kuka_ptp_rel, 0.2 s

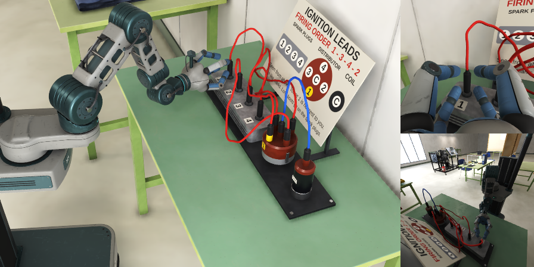R joints -3 -37 46 125 15 -78 149, 672 339 132, 80 60 -4, 41 -60 -69, 43, tips 0 -31 158, 31 0 158, 0 31 157, -31 0 157. Torso joints 529. Base. Camera 477 -1246 1204, 6 75 -65, 100 -8 0

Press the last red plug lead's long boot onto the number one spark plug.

PTP_REL {A1 -4.17, A2 3.87, A3 -12.76, A4 8.66, A5 -0.79, A6 13.33, A7 -0.21}
GRIP(42.3)
